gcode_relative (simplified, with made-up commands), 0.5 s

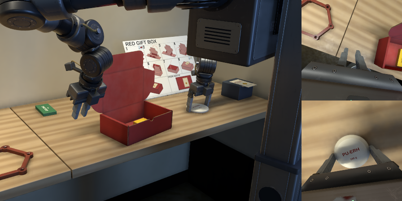R 420 -406 15, 16 -4 -99, -24 -97 0, 102. L 468 248 157, 44 -4 -90, -10 -100 0, 23. Base. Camera -368 955 590, 58 -74 -33, -78 -62 4

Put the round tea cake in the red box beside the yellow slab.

T1 G91 G1 X-0.3 Y0.4 Z37.3 A0.0 B0.0 C0.0 S91.9
